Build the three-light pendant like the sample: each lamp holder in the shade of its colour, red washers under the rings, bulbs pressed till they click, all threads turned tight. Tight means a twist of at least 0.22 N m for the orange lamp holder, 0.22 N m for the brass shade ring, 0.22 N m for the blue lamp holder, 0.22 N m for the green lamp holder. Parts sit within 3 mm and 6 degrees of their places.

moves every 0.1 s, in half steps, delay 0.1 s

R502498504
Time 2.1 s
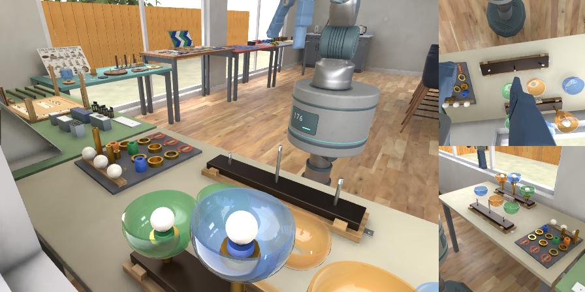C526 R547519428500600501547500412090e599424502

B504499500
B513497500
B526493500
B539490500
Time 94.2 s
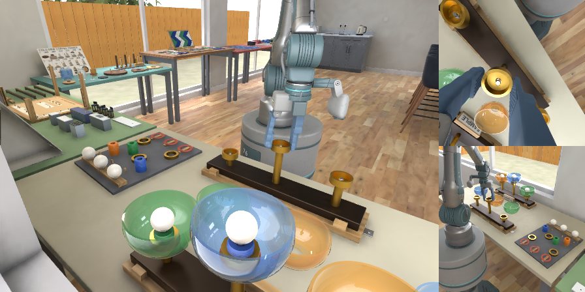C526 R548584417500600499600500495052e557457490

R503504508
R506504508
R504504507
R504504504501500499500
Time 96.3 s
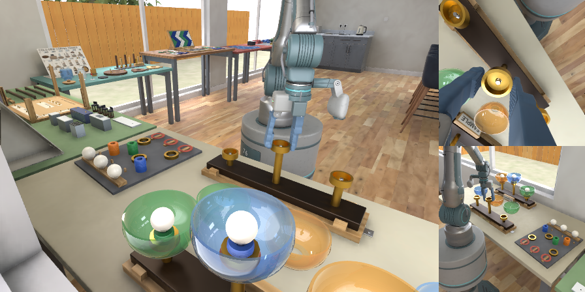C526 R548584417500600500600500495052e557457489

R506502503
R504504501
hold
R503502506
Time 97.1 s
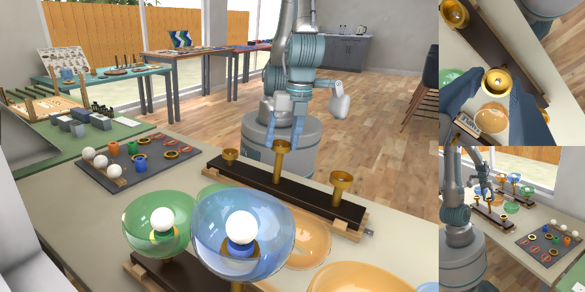C526 R549584417499600499600501496052e557457489

R510504513
hold
R506504508501500499500
R502504507501500501500
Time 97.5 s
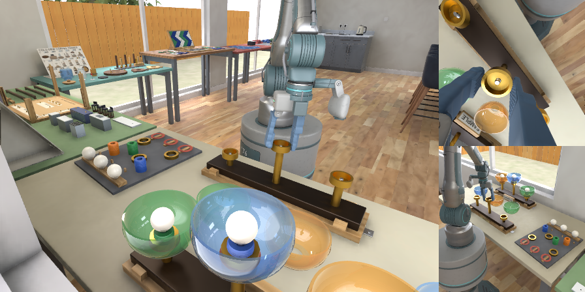C526 R549584417499600499600501496052e557457490

R500504506501500501500
R499500504500498500500
R496498502
R494496500501498499500
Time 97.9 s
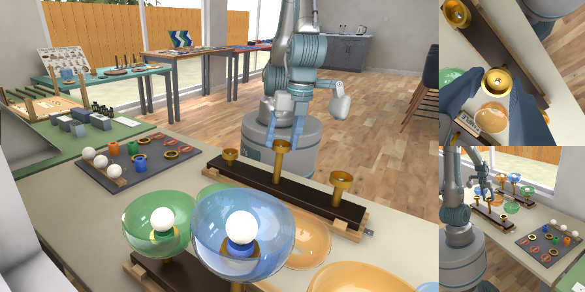C526 R549584417497600499600502497052e557457490

R497498500
R497500500499498501500
R497502500
R499502501
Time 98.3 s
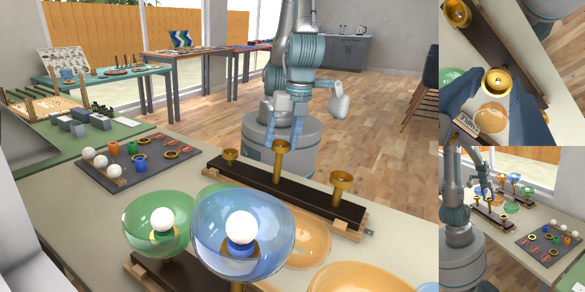C526 R548584417498600499600502498052e557457489

hold
R500502500
R501502501500502500500
R501502501
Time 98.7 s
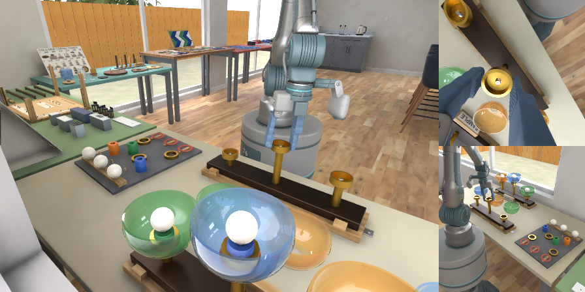C526 R548584417498600499600502499052e557457489

R503502500
R504502501
R506504503
R506502500
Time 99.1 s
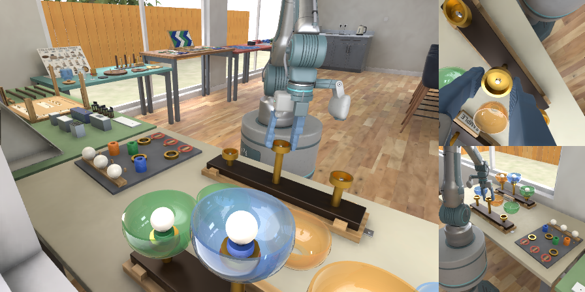C526 R549584417498600499600502498052e557457489

hold
R507502496
hold
R508502494499498499500
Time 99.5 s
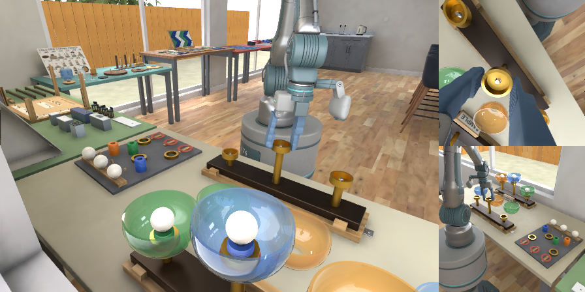C526 R549584417497600500600503497052e557457489

R507502493
R504502496499502499500
R501502499499504499500
R499502501499504499500
R499502504499504499500
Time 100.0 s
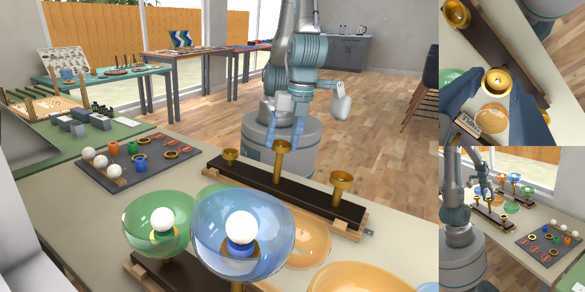C526 R549584417497600500600503496052e557457489

R497502506499504499500
hold
R500502506500502500500
hold
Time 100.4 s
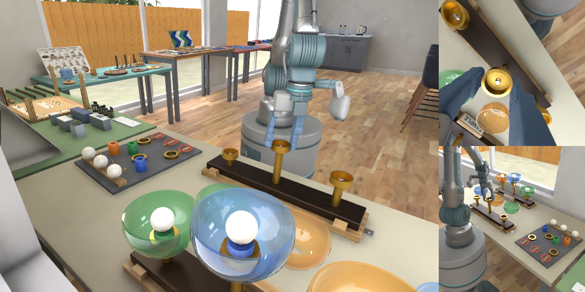C526 R548584417498600499600502493052e557457489

R499502504
hold
R499502501
R496502502
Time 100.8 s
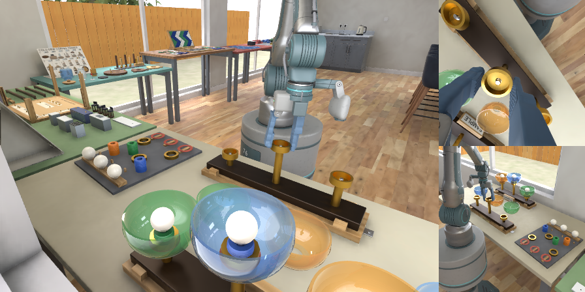C526 R548584417498600499600502493052e557457489

R494502500
R493504499
R491502497
R490502499
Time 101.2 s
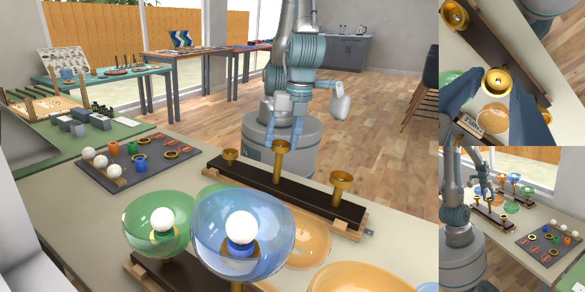C526 R548584417498600500600502492052e557457489

R494502500
R499502501
R499502501500500500500
R501500501
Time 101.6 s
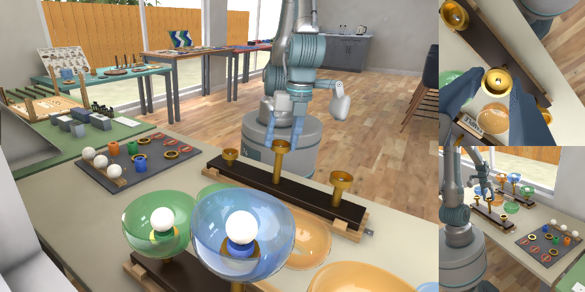C526 R548584417498600499600502492052e557457489

R503498503
R504494504500502500500
R504496504
R503500503
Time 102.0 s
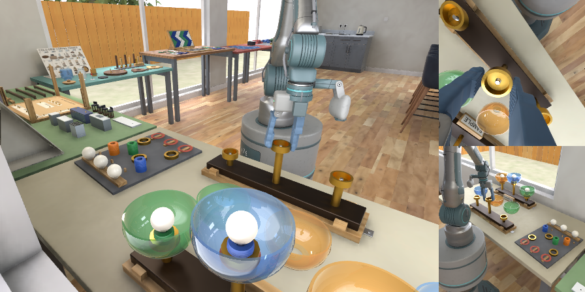C526 R549584417499600500600501491052e557457489

R503504503
R503504503
hold
R500504503
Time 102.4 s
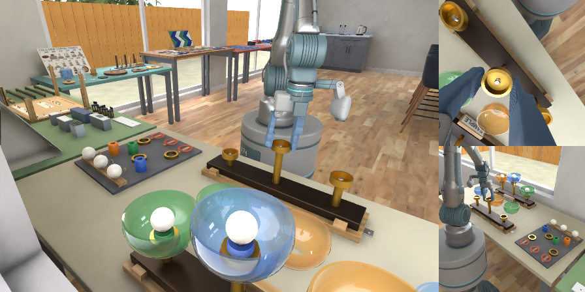C526 R549584417498600500600502491052e557457489

hold
R499502504
R496502504
hold
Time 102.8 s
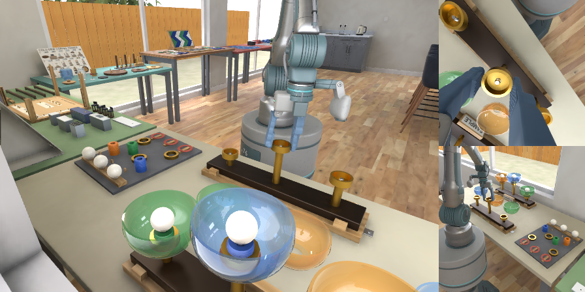C526 R549584417498600500600502491052e557457489

R494502506
R495502509
R495504509500500500500
R492504511
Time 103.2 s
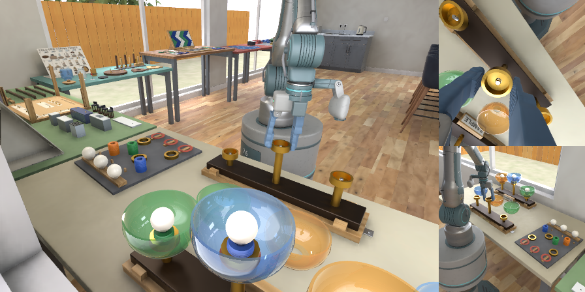C526 R548584417499600499600501491052e557457489

R492504511501500501500
R495504509501498501500
R499504507503496503500
R503504503503496503500
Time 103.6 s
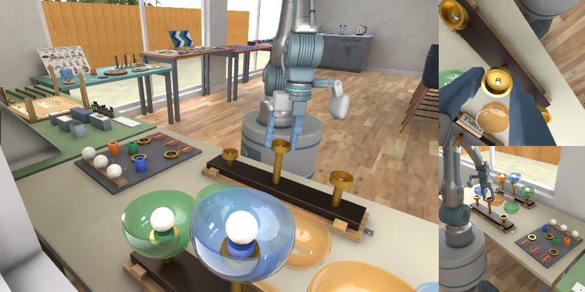C526 R548584417499600498600501493052e557457490

R506504500503496500500
R507504498501496499500
R506504500500496500500
hold
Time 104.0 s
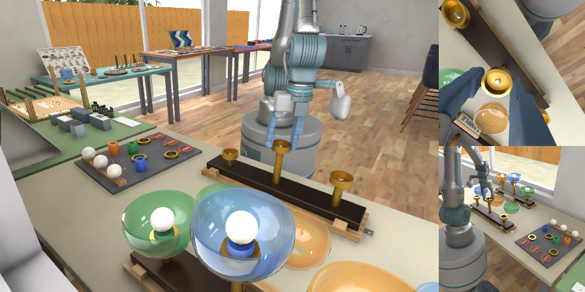C526 R549584417498600500600502496052e557457489

hold
R504502501500502497500
R503502503
hold
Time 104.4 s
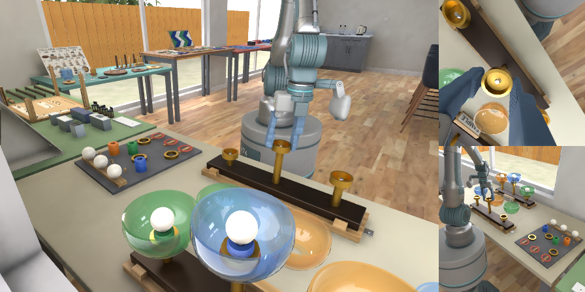C526 R549584417498600500600502496052e557457489

R504502504
R506502506
R506502508
R504502510
R506504511
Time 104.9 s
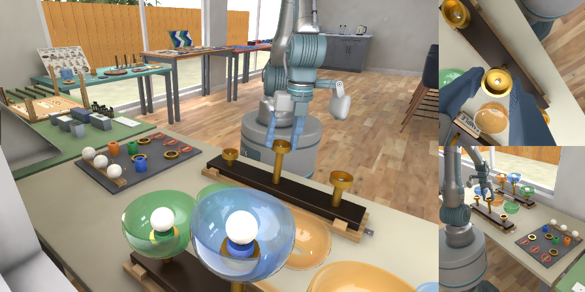C526 R549584417498600500600502496052e557457489

R509504514
R510504515
R509504514501500499500
R504504510503498497500
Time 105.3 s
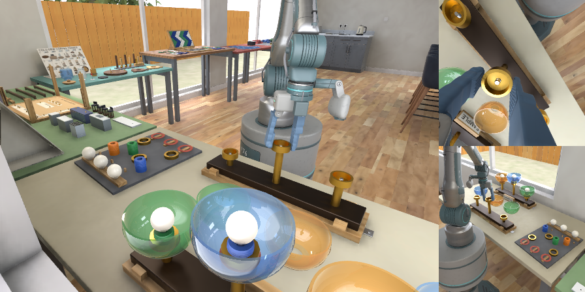C526 R549584417498600499600502497052e558457490

R502504507503494497500
R497504503503494497500
R494504500501494499500
R494504497
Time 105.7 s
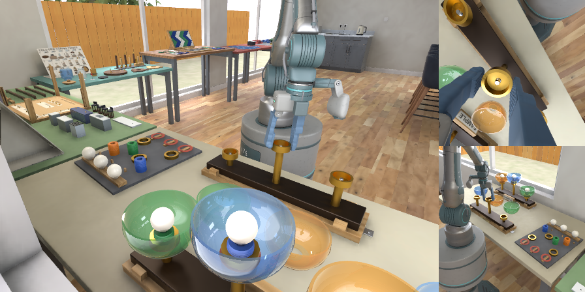C526 R549584418499600499600501501052e557457490

R496504499
R496504499500498500500
R497504500
R499502501499500501500
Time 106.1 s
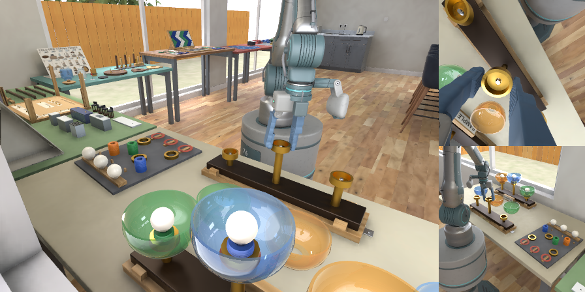C526 R548584417499600500600501503052e557457489

hold
R500502500500500500500
hold
R503502503
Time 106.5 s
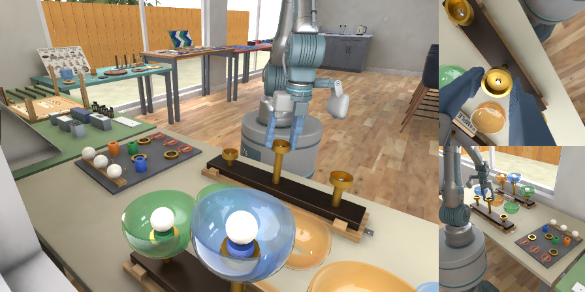C526 R548584417499600500600501502052e557457489

R504504504
R506502503
R506502503
R507502501
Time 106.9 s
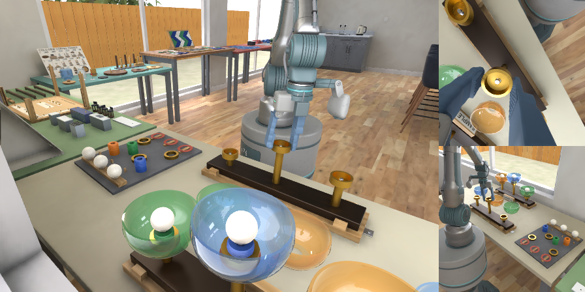C526 R549584417498600500600502502052e557457489

R510502501
R511504500
R514502500
R511502500500500497500
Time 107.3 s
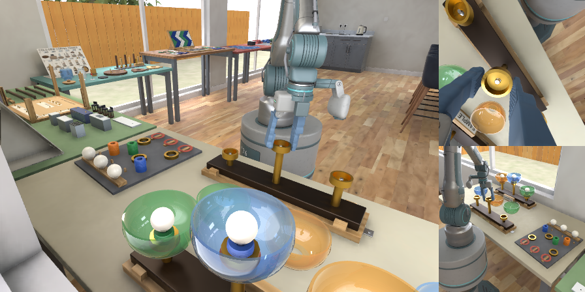C526 R549584417498600500600502502052e557457489

R506502500498502496500
R501504501
R497504503500502497500
R494504503501504499500
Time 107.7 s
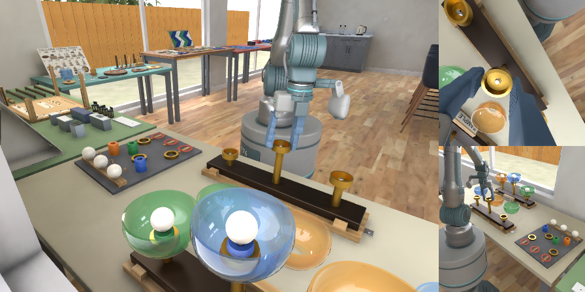C526 R549584417498600499600502501052e557457489

R493502504
R496504504
hold
R499502504
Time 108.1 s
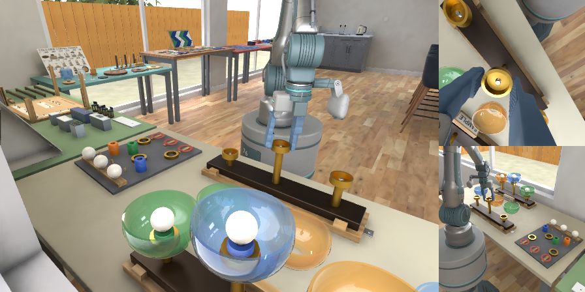C526 R548584417499600500600501499052e557457489

hold
R497502503
hold
hold
R500498503
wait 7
R500498503500500500510
hold
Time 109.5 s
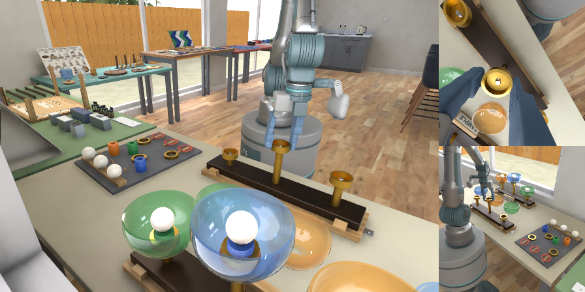C526 R548584417499600500600501499052e557457489

hold
hold
R500496503
R501484501499500501500
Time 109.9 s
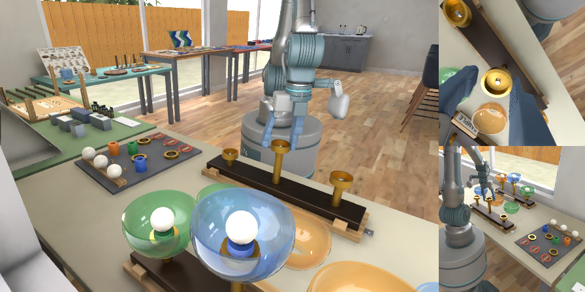C526 R548584417499600500600501499062e557457489

R501468501
R493458504
R479458508500496500500
R451472517500492500500
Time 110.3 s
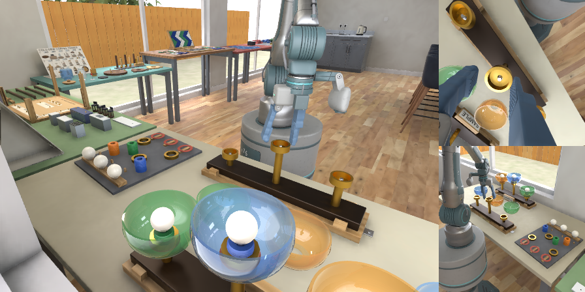C526 R548579417499600500600501499062e557456493

R421488524500490500500
R404500530500486500500
R399508533501484501500
R399512536500482503500
